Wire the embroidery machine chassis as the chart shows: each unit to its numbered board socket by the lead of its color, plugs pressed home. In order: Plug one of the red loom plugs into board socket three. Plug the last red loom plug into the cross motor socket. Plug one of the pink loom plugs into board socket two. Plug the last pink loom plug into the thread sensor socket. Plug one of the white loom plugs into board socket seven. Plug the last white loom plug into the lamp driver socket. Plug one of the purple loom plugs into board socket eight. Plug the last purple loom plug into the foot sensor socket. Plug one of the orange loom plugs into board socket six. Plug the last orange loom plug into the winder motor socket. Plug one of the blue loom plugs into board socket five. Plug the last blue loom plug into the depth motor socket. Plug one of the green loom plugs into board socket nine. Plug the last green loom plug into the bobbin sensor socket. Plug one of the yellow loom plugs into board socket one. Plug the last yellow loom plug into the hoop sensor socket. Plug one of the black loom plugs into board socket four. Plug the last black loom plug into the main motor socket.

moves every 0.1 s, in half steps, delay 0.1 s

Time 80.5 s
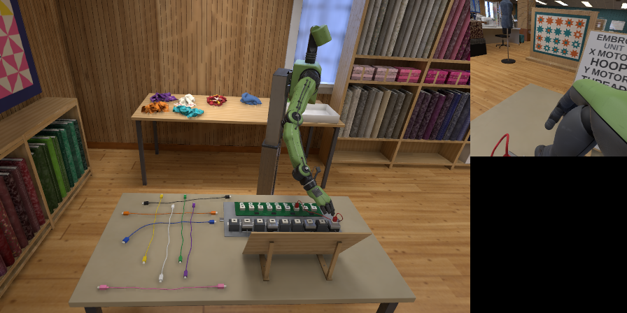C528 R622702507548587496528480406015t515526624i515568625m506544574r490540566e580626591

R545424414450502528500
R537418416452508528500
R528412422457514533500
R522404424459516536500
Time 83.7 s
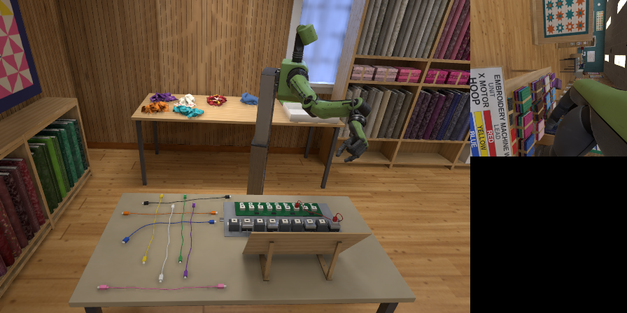C528 R607618483432566468543500410015t515526624i515568625m507544574r490540566e600602584

B446499528
R496498501 B443499530
B439498533
B436498535
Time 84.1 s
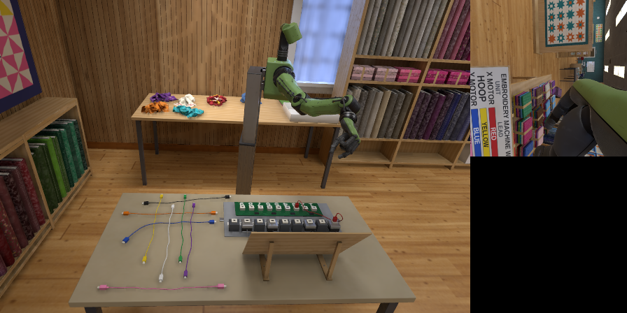C528 R603618490435566462550500414015t515526624i515568625m507544574r490540566e588602589

B433498535
B432498535
B429497538
B428497538
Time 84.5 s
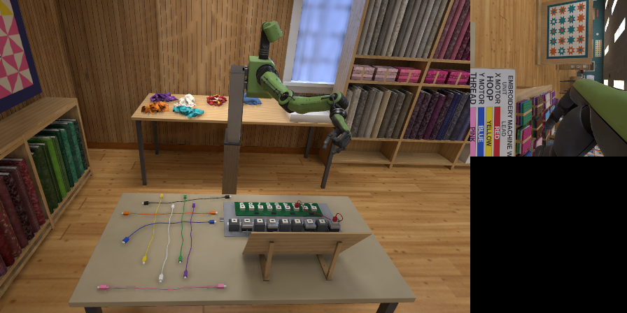C528 R598618498440566455560500420015t515526624i515568625m507544574r490540566e573602594

R503500500 B427497538
B427497537
B426497538
B427497537
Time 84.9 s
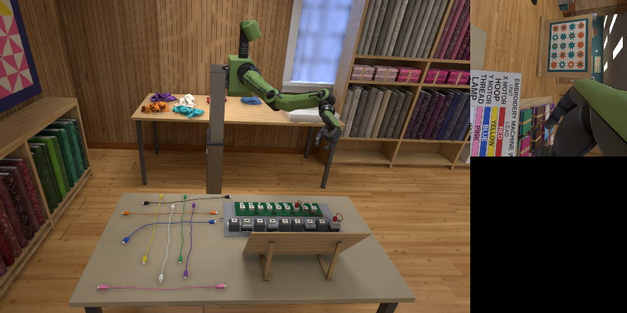C528 R593618506446566448569500428015t515526624i515568625m507544574r490540566e555602598

B428497537
B430498536
B432498535
B433498536
